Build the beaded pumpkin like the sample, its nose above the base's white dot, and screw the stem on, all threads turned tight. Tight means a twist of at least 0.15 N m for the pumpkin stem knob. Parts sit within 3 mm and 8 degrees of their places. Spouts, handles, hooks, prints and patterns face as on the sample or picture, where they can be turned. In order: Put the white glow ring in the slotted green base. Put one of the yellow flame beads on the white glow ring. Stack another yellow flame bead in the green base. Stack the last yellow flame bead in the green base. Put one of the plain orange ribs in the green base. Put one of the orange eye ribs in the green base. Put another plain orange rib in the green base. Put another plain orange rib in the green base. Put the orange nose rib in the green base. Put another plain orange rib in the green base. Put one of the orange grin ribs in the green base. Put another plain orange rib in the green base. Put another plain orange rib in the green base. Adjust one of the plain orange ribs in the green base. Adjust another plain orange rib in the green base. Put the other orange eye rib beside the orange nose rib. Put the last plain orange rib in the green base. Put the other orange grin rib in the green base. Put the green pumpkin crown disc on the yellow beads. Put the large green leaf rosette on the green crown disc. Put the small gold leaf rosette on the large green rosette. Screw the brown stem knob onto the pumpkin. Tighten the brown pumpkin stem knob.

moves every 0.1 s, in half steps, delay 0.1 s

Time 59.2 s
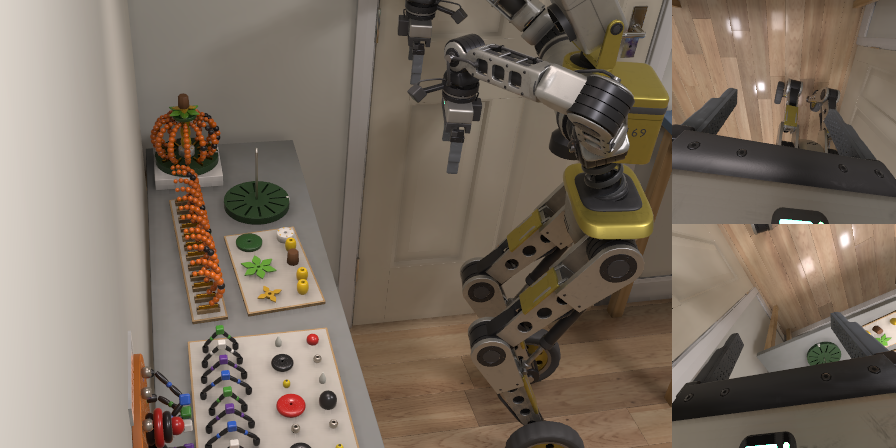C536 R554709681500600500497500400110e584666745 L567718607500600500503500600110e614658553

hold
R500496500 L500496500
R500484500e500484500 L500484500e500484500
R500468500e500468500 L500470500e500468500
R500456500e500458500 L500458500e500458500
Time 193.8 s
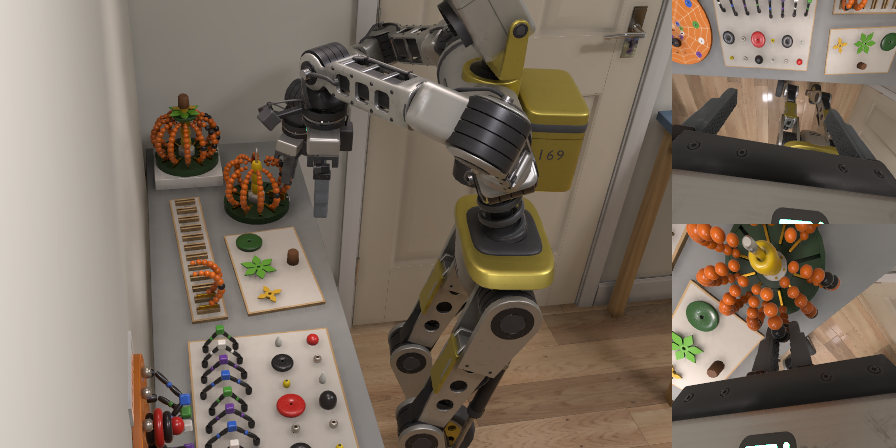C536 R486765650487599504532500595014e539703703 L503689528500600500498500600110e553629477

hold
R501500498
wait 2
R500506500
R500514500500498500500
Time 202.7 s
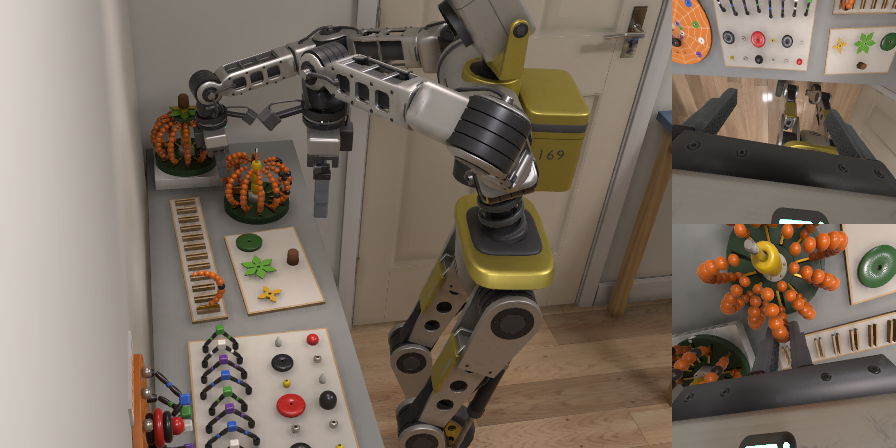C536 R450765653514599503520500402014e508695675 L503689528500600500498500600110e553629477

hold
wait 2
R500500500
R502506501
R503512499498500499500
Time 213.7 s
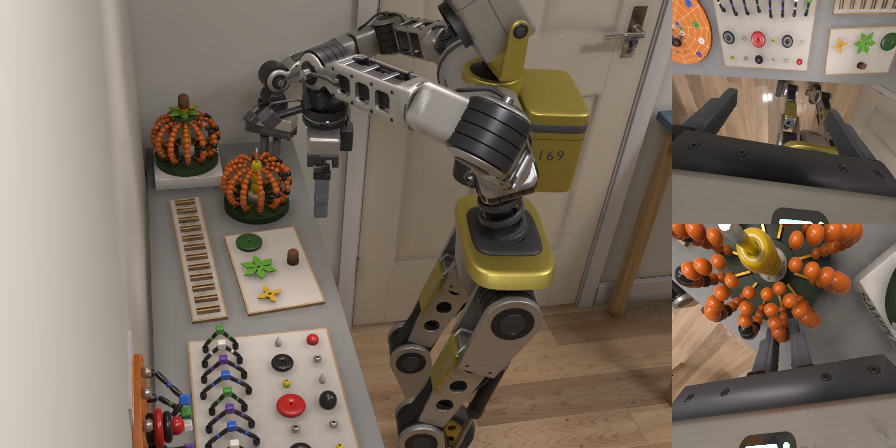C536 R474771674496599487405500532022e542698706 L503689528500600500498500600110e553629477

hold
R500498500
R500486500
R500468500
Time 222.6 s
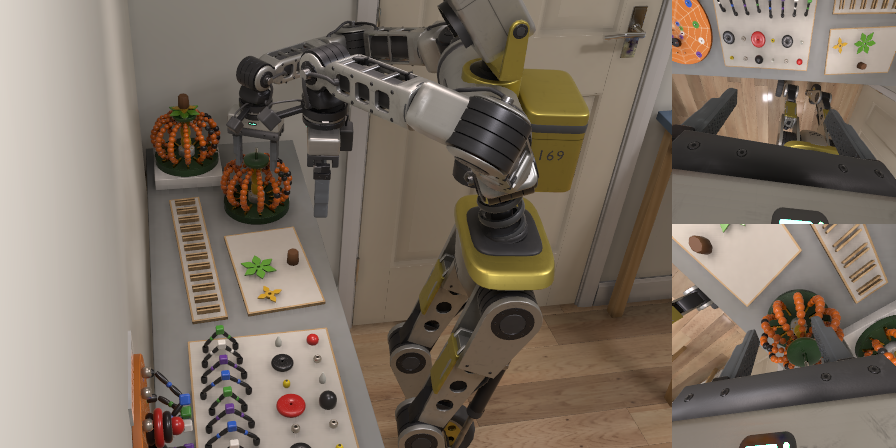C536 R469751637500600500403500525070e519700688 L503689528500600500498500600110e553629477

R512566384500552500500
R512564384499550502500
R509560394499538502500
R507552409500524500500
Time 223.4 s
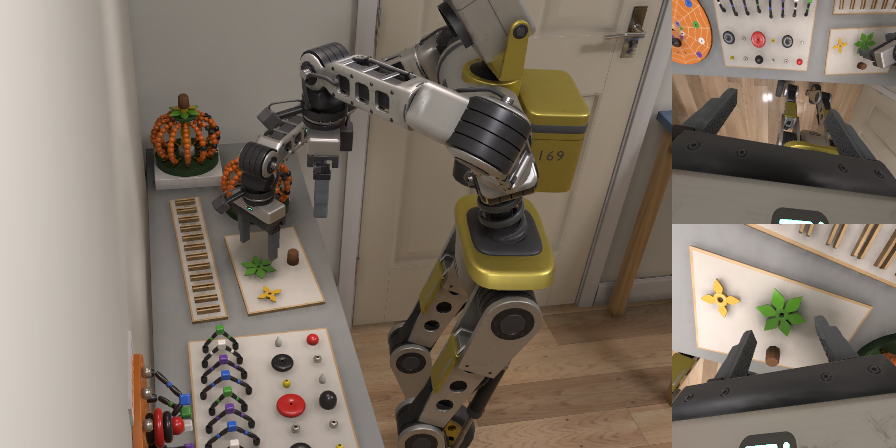C536 R473774596500600500427500568074e511715658 L503689528500600500498500600110e553629477

hold
R499510502
R499522502
R500538500
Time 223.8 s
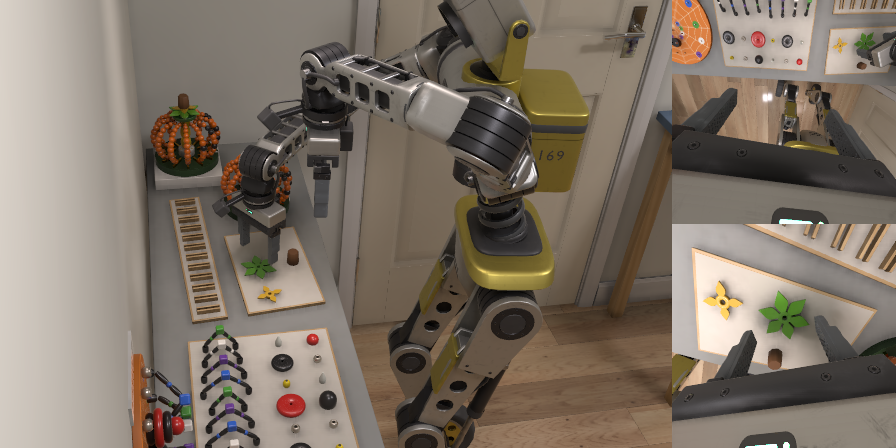C536 R473775596500600500427500568074e511716657 L503689528500600500498500600110e553629477

R497546501
R499540502500502500500
R500528500
R500514500
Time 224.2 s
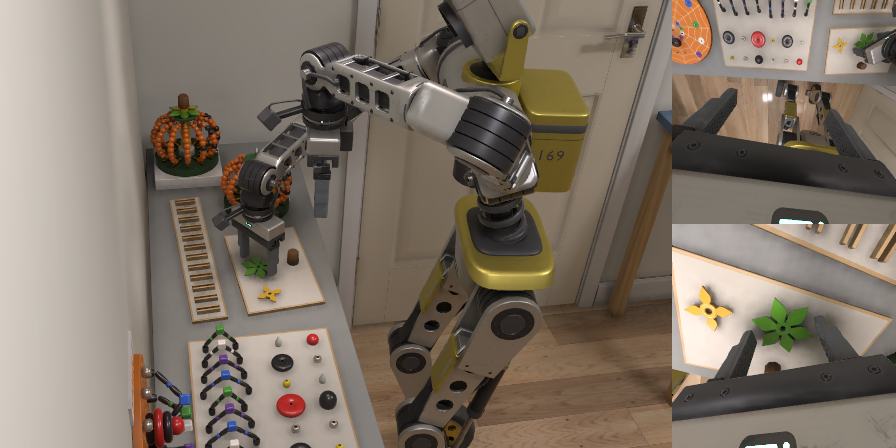C536 R473784596500600500427500568074e512719656 L503689528500600500498500600110e553629477

hold
R500500500
R500500500500500500460
R500500500500500500460
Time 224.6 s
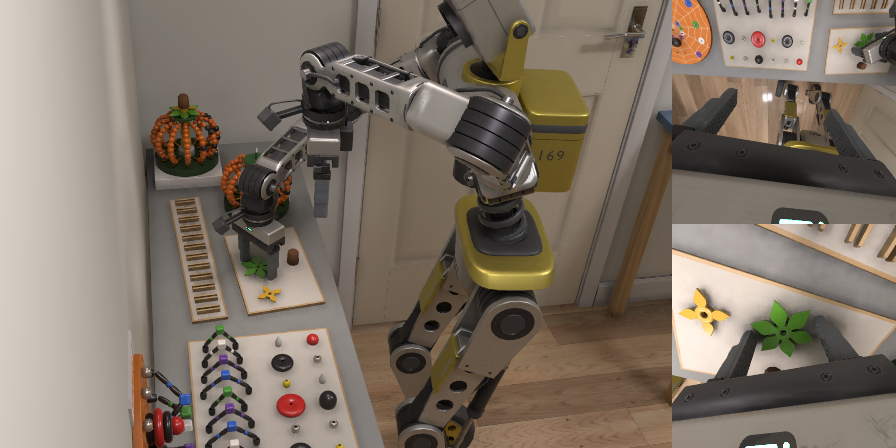C536 R473786596500600500427500569074e513719655 L503689528500600500498500600110e553629477

R500500500500500500460
R500500500500500500490
R500500500500500500490
R500500500500500500490
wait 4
R500486500
R499468502
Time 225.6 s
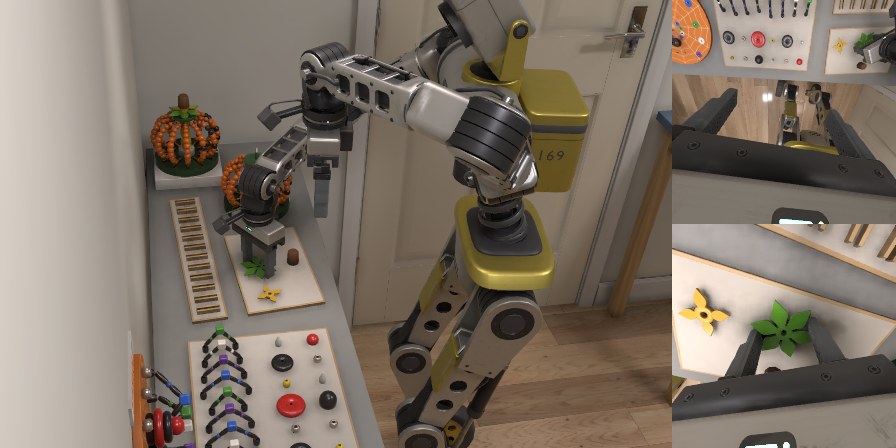C536 R473786596500600500427500569057e513719655 L503689528500600500498500600110e553629477

R498446514
R498428532
R497414558
R496408580
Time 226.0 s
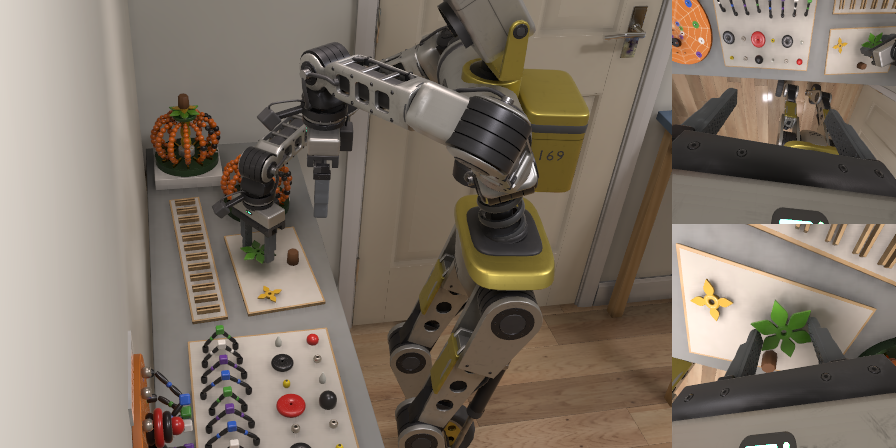C536 R473775600500600500427500569057e512715661 L503689528500600500498500600110e553629477

R496410593500504500500
R498414598500506500500
R497418602501508498500
R495426606501508498500
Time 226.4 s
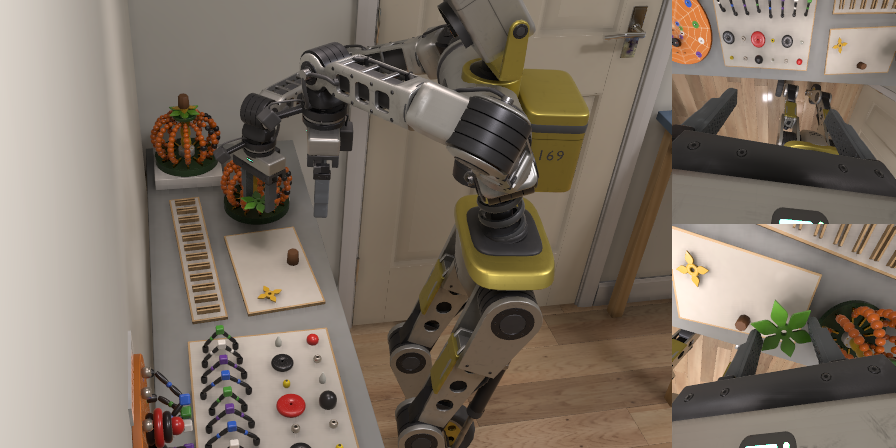C536 R472755619499600500429500570057e514706678 L503689528500600500498500600110e553629477

R493440611501508498500
R490456612501506498500
R487484604500504500500
R485510590500504500500
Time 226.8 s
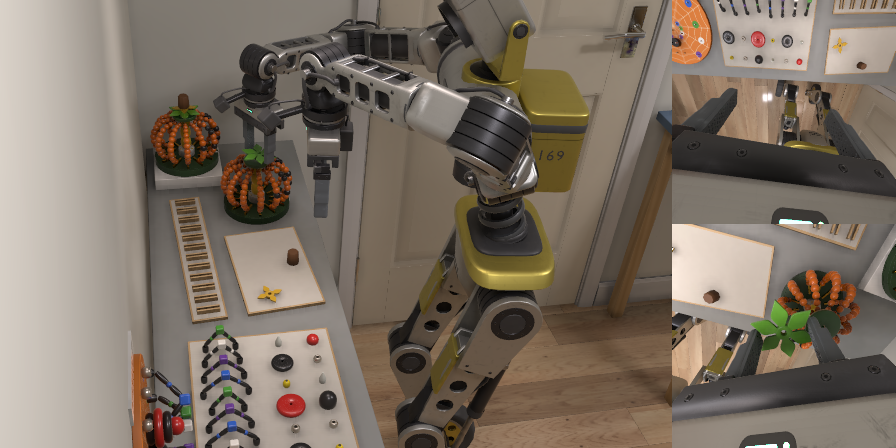C536 R470742642500600500433500574057e521698692 L503689528500600500498500600110e553629477

R487524560
R493524530
R498516510
hold
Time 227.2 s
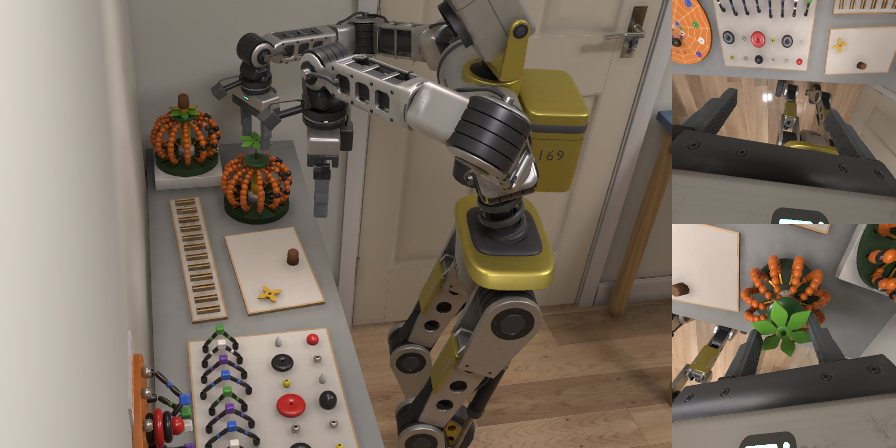C536 R468745656500600500434501575057e527697697 L503689528500600500498500600110e553629477

hold
hold
R501506498
R501512498
R500516500
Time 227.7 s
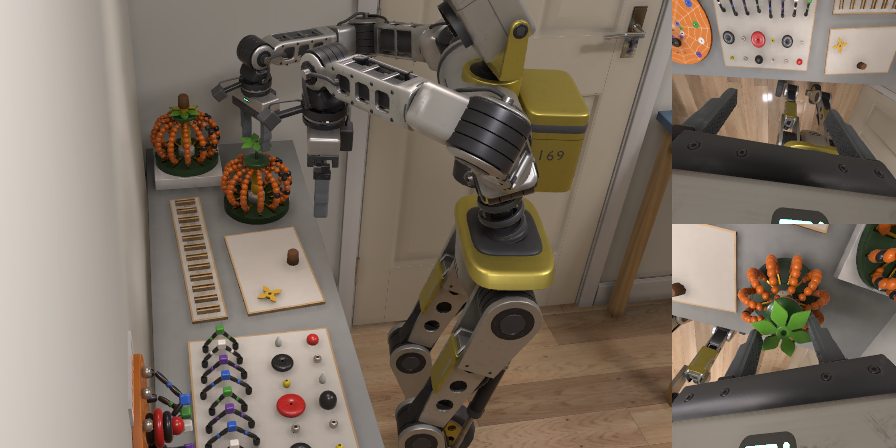C536 R468746656500600500434500575057e527697697 L503689528500600500498500600110e553629477

R500518500
R500526500
R500530500
R500528500
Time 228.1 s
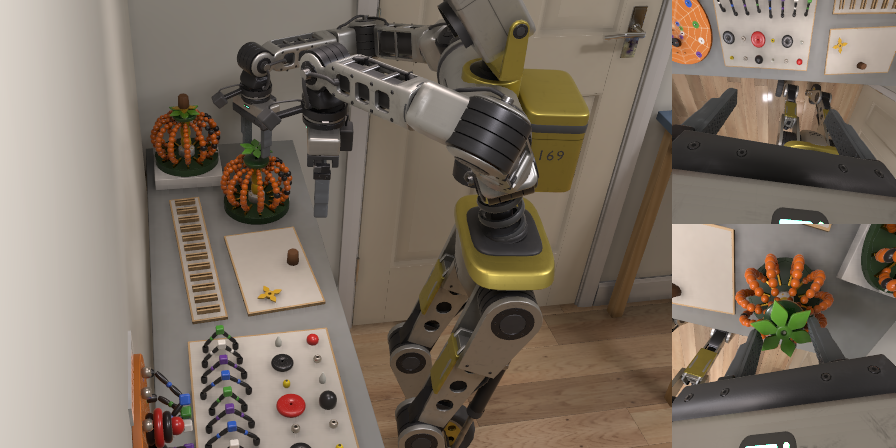C536 R468751656500600500434500575057e527699697 L503689528500600500498500600110e553629477

R500520500
R500510500
hold
hold
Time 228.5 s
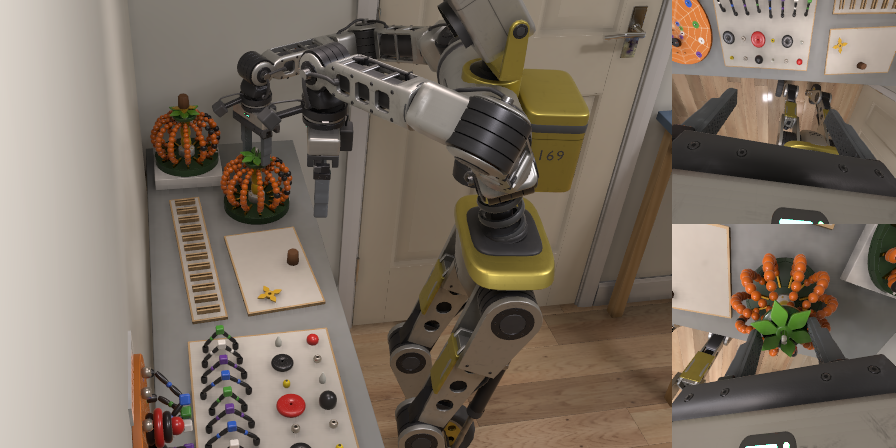C536 R468755656500600500434500575057e528700697 L503689528500600500498500600110e553629477

R500500500500500500510
R500500500500500500507
hold
hold
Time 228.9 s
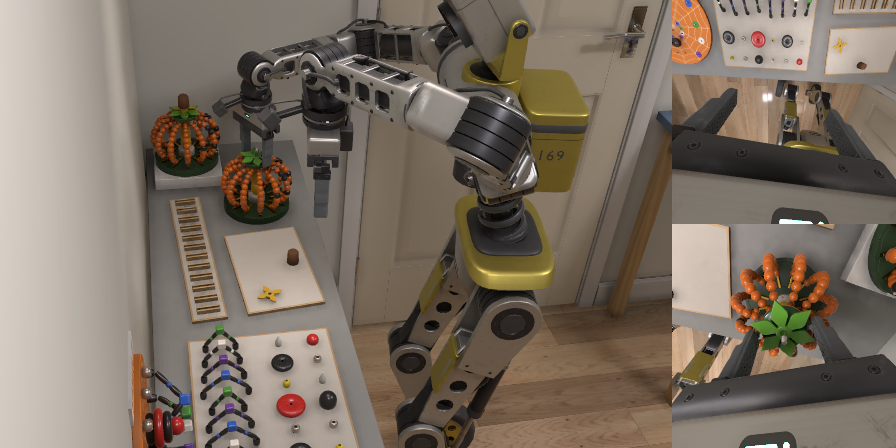C536 R468755656500600500434500575064e528700697 L503689528500600500498500600110e553629477

R500498500
R500486500
R501472498
R503452495
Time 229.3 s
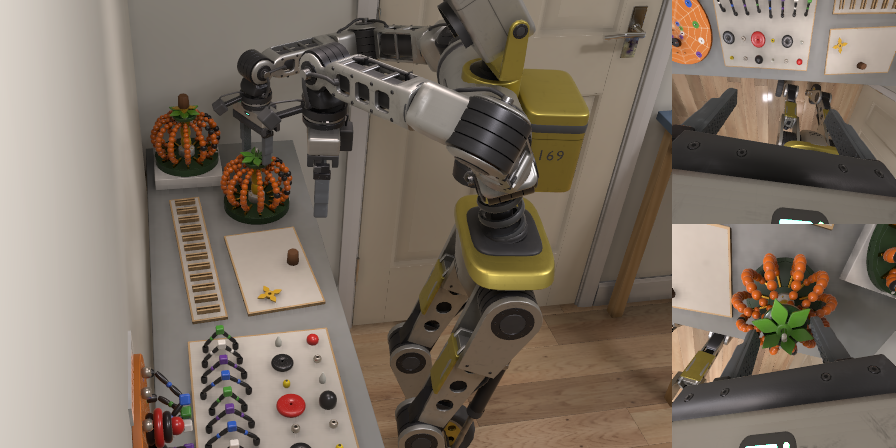C536 R468753656500600500434500575064e528700697 L503689528500600500498500600110e553629477

R502438486500498500500
R504448469500494500500
R508470449500490500500
R512500422500484500500
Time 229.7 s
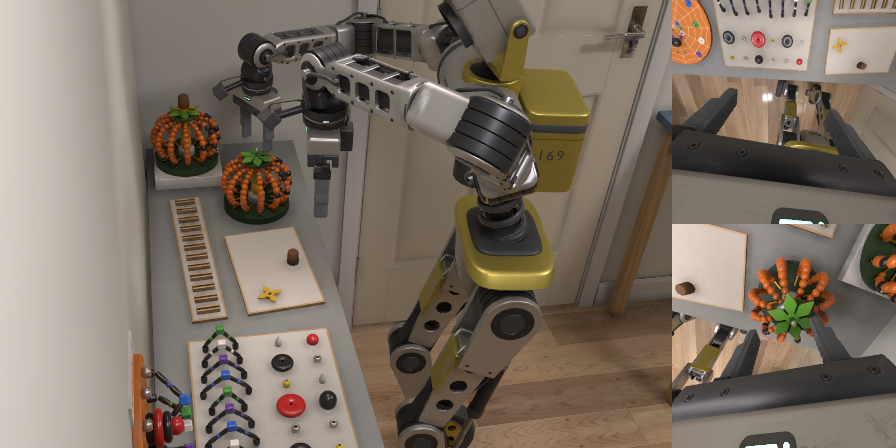C536 R469742651500600500432500573064e526697696 L503689528500600500498500600110e553629477

R514524403500478500500
R516542390500472500500
R515552386500470500486
R514556385500468500500
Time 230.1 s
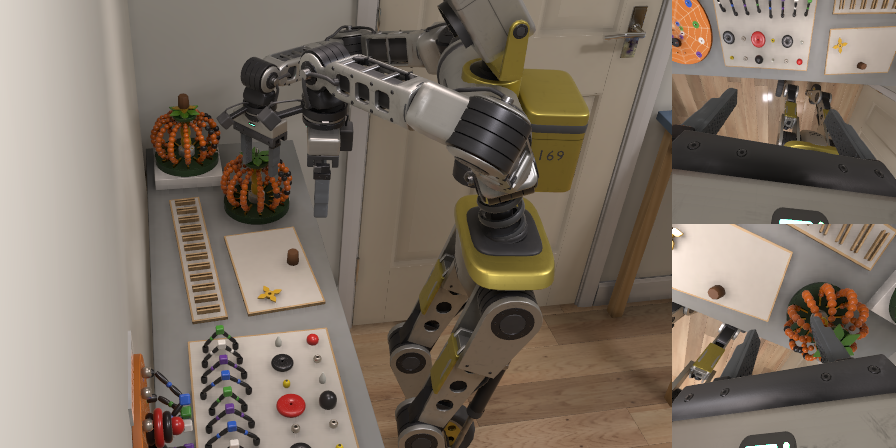C536 R472748630500600500420500560064e519701687 L503689528500600500498500600110e553629477

R513558387500468500500
R515558386500470500500
R515556386500470500500e479536411
R515552386499472502500
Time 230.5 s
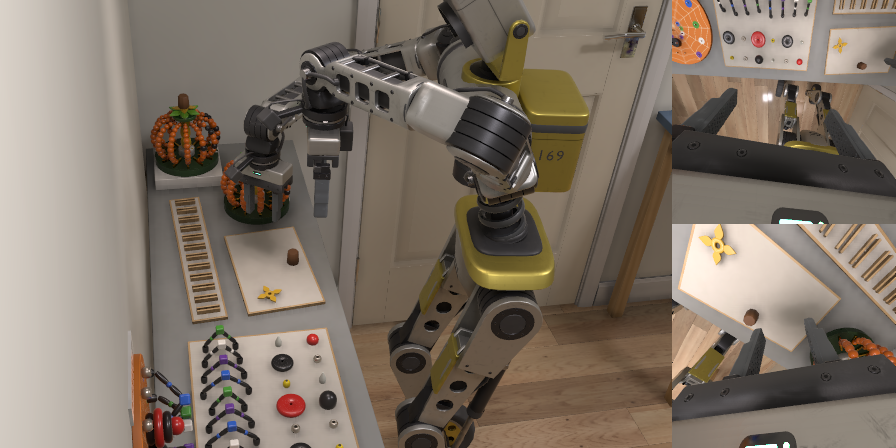C536 R476761605500600501408500540050e511708670 L503689528500600500498500600110e553629477

R517550387497476501500
R517544396498484499500
R515536410
R511526439499498502500
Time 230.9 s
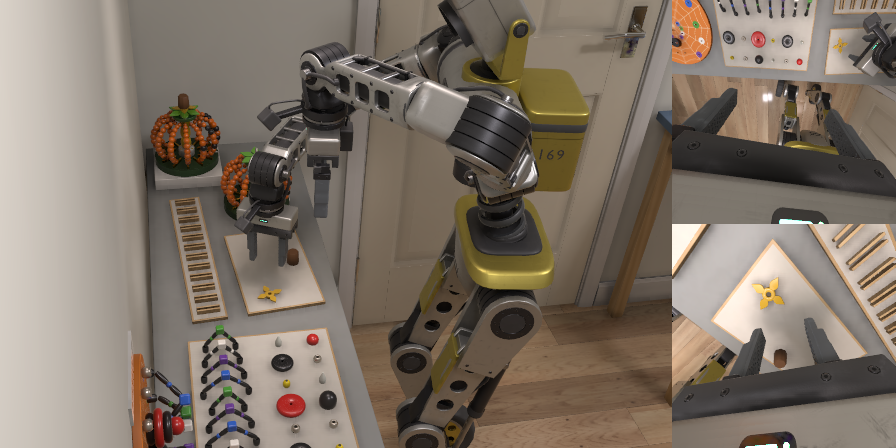C536 R479770584501600500403501526050e508714650 L503689528500600500498500600110e553629477

R507518466
R504508486
hold
R500500500
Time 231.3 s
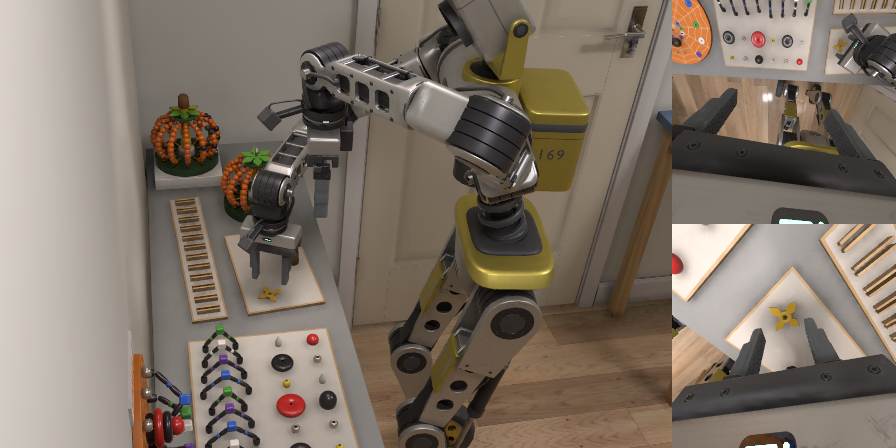C536 R481774575500600500403500525050e509715641 L503689528500600500498500600110e553629477

hold
R500502500
R499510502
R499522502
R497536501
R498546499
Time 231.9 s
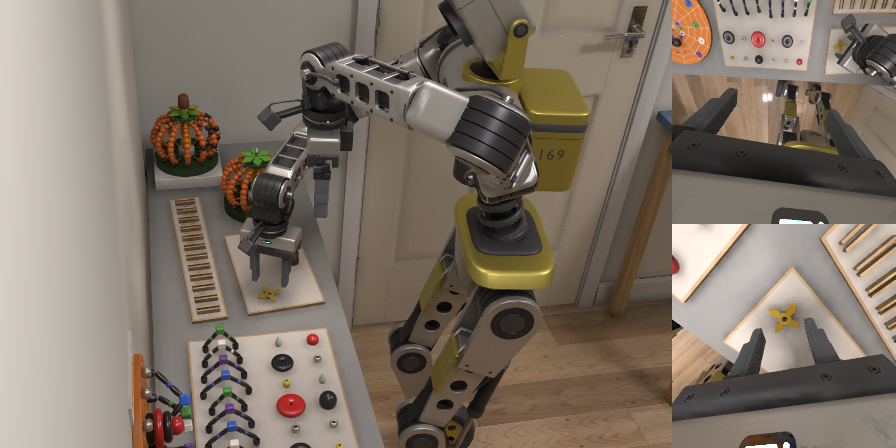C536 R481777575500600500403500525050e509716641 L503689528500600500498500600110e553629477

R500542500
R502528501
R500514500
R500504500
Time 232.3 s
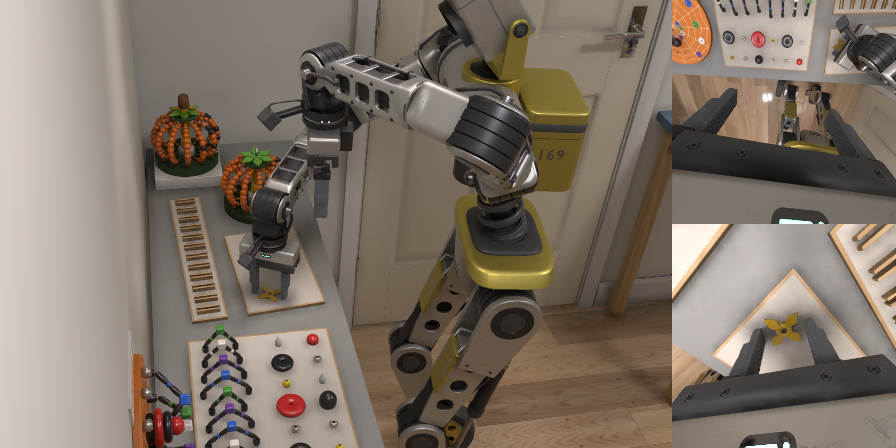C536 R481784575500600500403500525050e511718640 L503689528500600500498500600110e553629477

hold
R500500500500502500460
R500500500500502500460
R500500500500500500466
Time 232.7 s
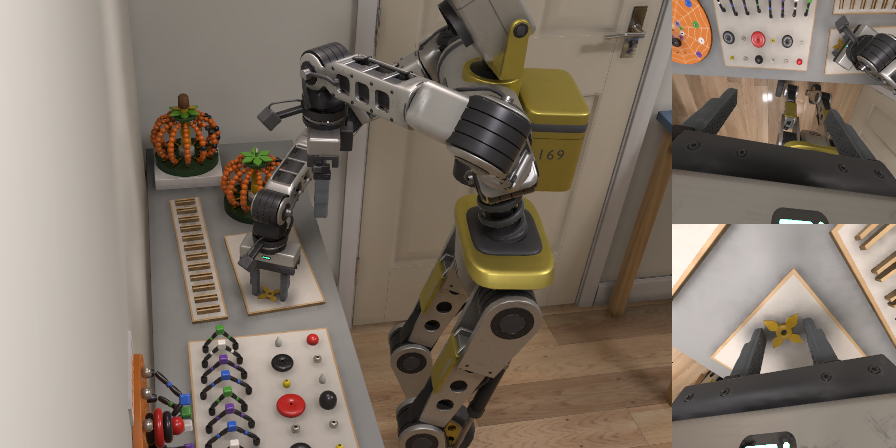C536 R481786575500600500403500525034e511719640 L503689528500600500498500600110e553629477

hold
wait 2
R500484500
R498466504
R497444516
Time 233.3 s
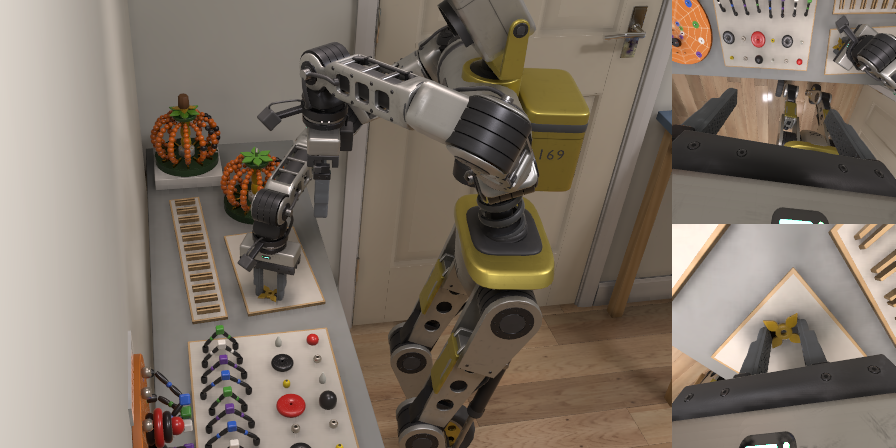C536 R481785575500600500403500525034e511718640 L503689528500600500498500600110e553629477

R492426536
R487416567501502498500
R482416591501504498500e494472583
R477422606501510498500
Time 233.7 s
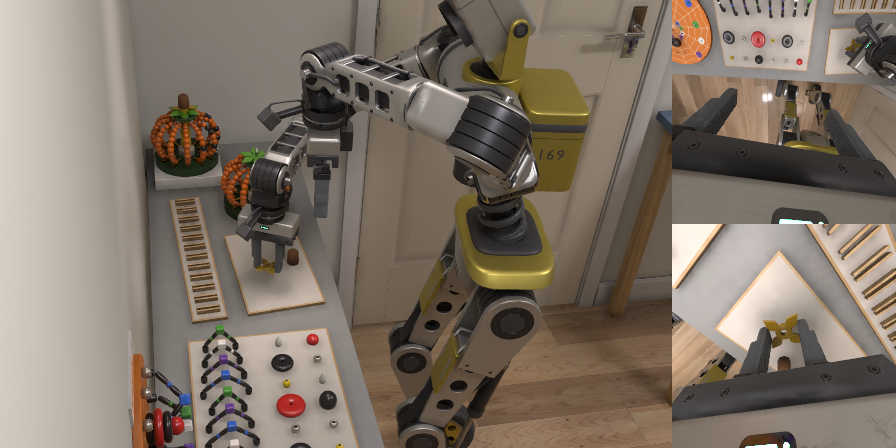C536 R479769583500600500403500526034e508713650 L503689528500600500498500600110e553629477

R476430613500516500500
R475436616500520500500
R476440619501520498500
R475442621501520498500
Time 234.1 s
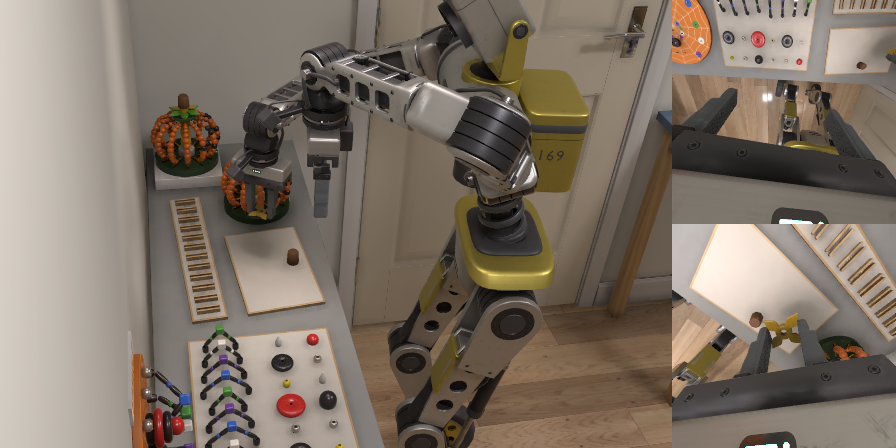C536 R474754607500600499407500536034e510706670 L503689528500600500498500600110e553629477

R479448622500520500500
R483458627502520501500
R488470627502518501500
R492492617501512498500
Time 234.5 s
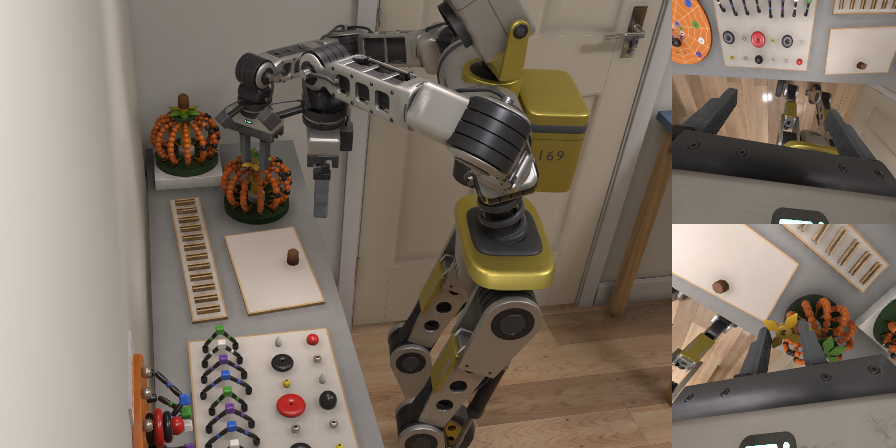C536 R469742634500600500413500550034e517699687 L503689528500600500498500600110e553629477

R498514600501508498500
R500526566
R500526533
R501518512
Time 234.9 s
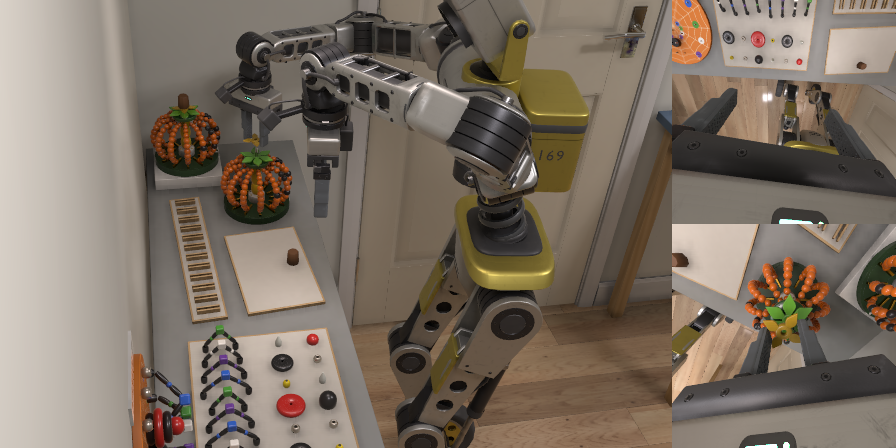C536 R468744655500600500417500555034e526696697 L503689528500600500498500600110e553629477

hold
hold
hold
R499506497
R499514497
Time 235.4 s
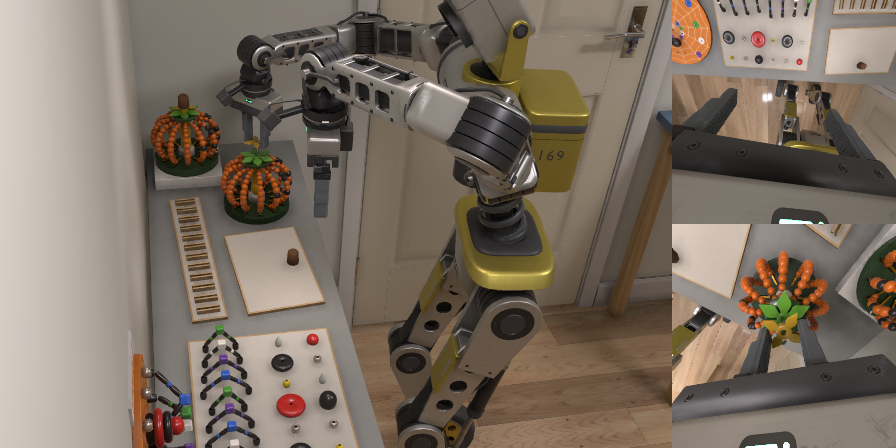C536 R468746657500600500417500555034e527697697 L503689528500600500498500600110e553629477

R500522500
R500526500
R500526500
R500522500
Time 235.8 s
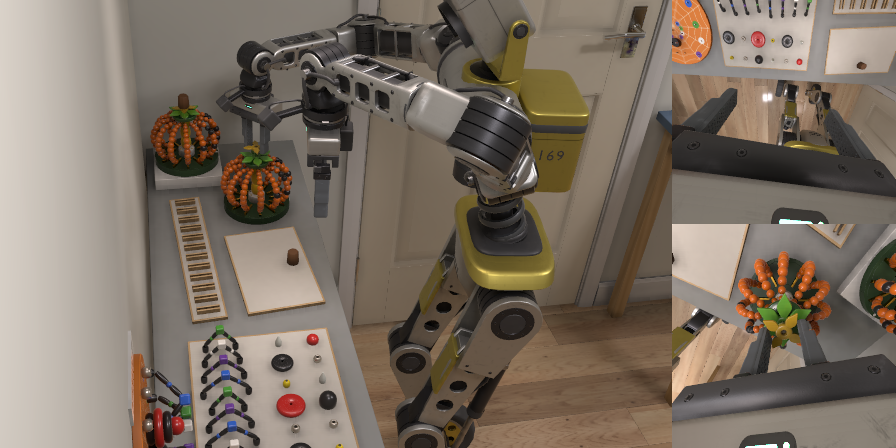C536 R468750656500600500417500555034e527698697 L503689528500600500498500600110e553629477

R501514498
hold
hold
hold
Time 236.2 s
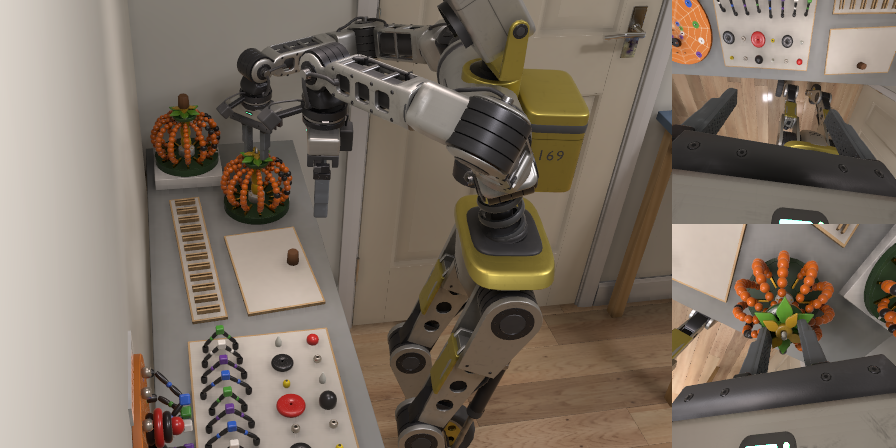C536 R468753656500600500417500555034e527699697 L503689528500600500498500600110e553629477

hold
R500500500499500502510
R500500500499500502508
hold
R500500500
R500498500
R500484500
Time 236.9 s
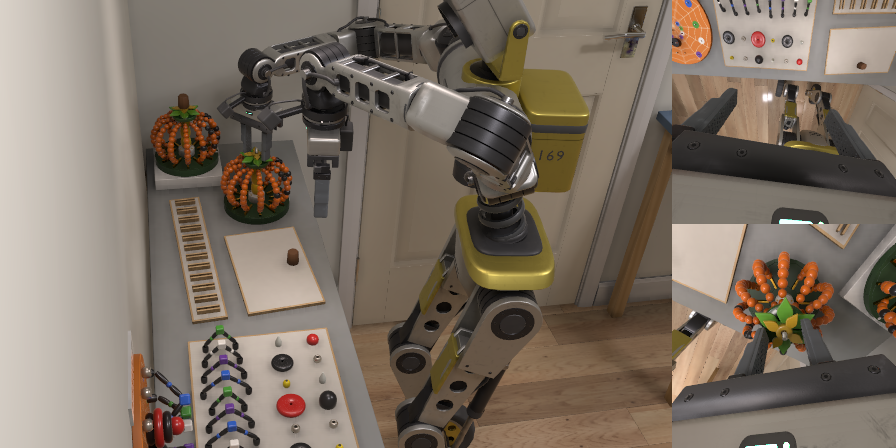C536 R468753656500600500417500555042e528699697 L503689528500600500498500600110e553629477

R501468498
R503454495500494500500
R507446485501484498500
R514460469501470498500
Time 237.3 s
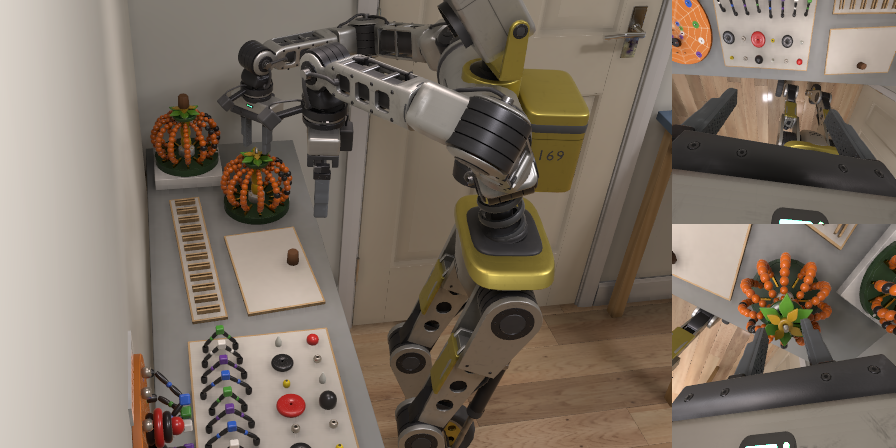C536 R468747656500600500416500554042e527697697 L503689528500600500498500600110e553629477

R523484451500454500500
R529510438500436500500
R530528430500424500500
R530540430500420500500
